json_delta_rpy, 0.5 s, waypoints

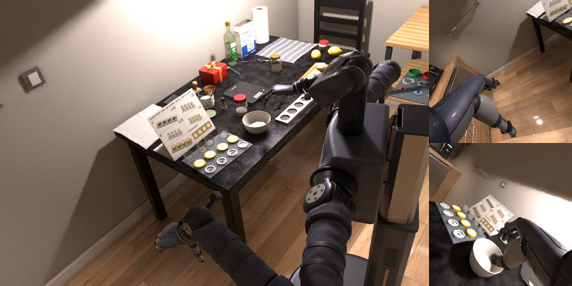R 438 -513 903, 54 15 -83, 80 22 55, 40, tips 15 19 124, 21 74 125, 4 74 126, -12 75 122, -27 77 109. L 430 400 1028, 0 0 -100, -99 17 0, 96, tips 15 12 123, 21 -106 124, 4 -106 125, -13 -107 122, -28 -104 102. Base. Camera -2 895 1875, 38 -69 -61, -92 -37 -15

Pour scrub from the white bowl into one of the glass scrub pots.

{"right": {"position": {"x": 0.2, "y": -5.9, "z": -57.6}, "rotation": {"roll": 0.0, "pitch": -0.5, "yaw": -1.1}, "thumb": {"thumb_x": -0.2, "thumb_y": 0.1, "thumb_z": 0.1}, "index": {"index_x": 0.0, "index_y": -0.7, "index_z": 0.2}, "middle": {"middle_x": 0.0, "middle_y": -0.2, "middle_z": 0.0}, "ring": {"ring_x": 0.0, "ring_y": -0.1, "ring_z": 0.0}, "little": {"little_x": 0.0, "little_y": 0.3, "little_z": -0.2}}, "left": {"position": {"x": 0.2, "y": -1.2, "z": 0.0}}}
